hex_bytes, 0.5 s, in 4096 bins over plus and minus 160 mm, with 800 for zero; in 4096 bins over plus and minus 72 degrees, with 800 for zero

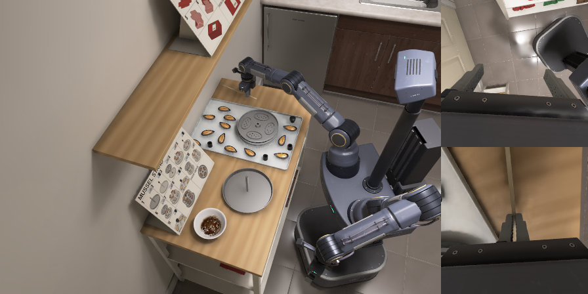R 21 1460 1418, 0 100 0, 57 0 82, 5. L 227 1322 383, -7 100 5, 57 0 82, 110. Base. Camera 1503, -8 81 58, 100 10 0

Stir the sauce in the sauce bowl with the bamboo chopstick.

64E3BD64281B72E8C9FFF800800800800800800000800800800
